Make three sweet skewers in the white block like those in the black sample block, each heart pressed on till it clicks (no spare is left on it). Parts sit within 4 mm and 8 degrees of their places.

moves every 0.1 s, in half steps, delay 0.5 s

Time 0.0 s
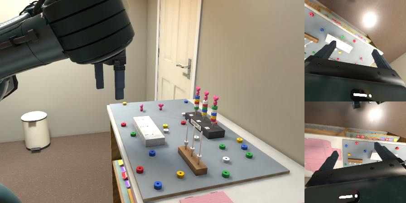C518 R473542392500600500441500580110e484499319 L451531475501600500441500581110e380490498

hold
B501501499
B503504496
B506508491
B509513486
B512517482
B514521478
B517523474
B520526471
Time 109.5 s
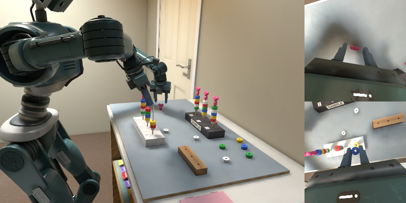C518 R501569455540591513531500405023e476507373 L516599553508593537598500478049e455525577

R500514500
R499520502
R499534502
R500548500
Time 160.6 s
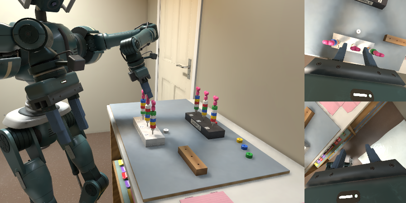C518 R462556358533594492477500403060e369509351 L499564476536593512532500405049e496504542

L509494606500500503511e442522612
L509494606
L508494608
L509496609500500503500
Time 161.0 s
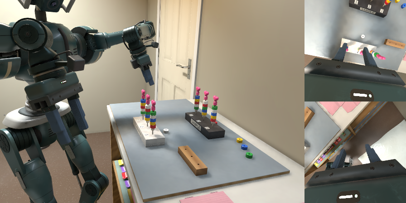C518 R462556358533594492477500403060e369510351 L501556493535593511531500405049e491504561

L509496609
L509496609
L509496606
L509496606
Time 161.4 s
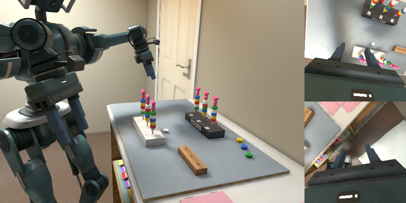C518 R462556358533594492477500403060e369510351 L502555517534593511531500405060e476511585

L508496593499500502500e429544525
L506496569e453534513
L505498541
hold
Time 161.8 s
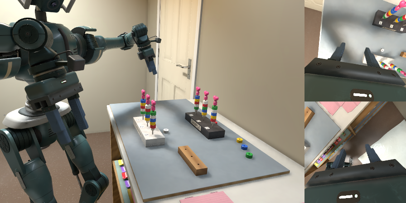C518 R462556358533594492477500403060e369510351 L504554538533594511531500405060e460520597

L500500503
hold
hold
hold
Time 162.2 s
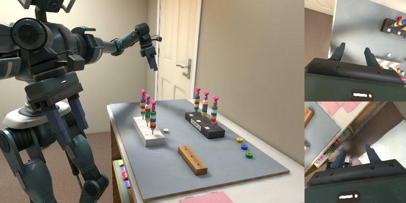C518 R462556358533594492477500403060e369510351 L505553557532594510531499405060e443531604

hold
hold
hold
hold
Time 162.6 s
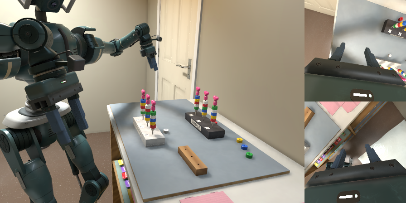C518 R462556358533594492477500403060e369510351 L505553557532594510531500405060e443531604

hold
hold
hold
hold
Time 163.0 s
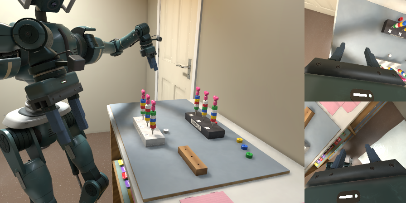C518 R462556358533594492477500403060e369510351 L505553557532594510531500405060e443531604

done
